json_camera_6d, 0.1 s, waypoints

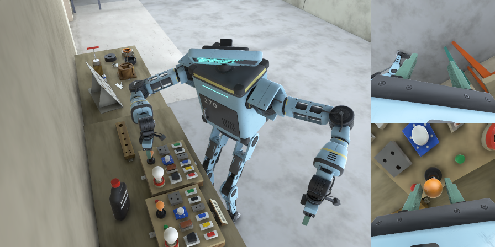R -196 163 1614, 2 77 63, -2 63 -77, 50. L 540 411 1304, 3 78 62, -51 55 -67, 68. Base. Camera 1258, -2 -78 -63
{"right": {"position": [-0.196, 0.163, 1.614], "rotation": [1.000, 0.003, -0.030, -0.025, 0.635, -0.772], "gripper": 0.050}, "left": {"position": [0.540, 0.411, 1.304], "rotation": [0.862, 0.299, -0.409, -0.506, 0.549, -0.665], "gripper": 0.068}, "base": [0.000, 0.000, 0.000]}

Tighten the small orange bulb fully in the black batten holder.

{"right": {"position": [-0.196, 0.162, 1.614], "rotation": [1.000, 0.003, -0.030, -0.025, 0.635, -0.772], "gripper": 0.031}, "left": {"position": [0.540, 0.412, 1.304], "rotation": [0.856, 0.305, -0.416, -0.515, 0.551, -0.656], "gripper": 0.069}, "base": [0.000, 0.000, 0.000]}
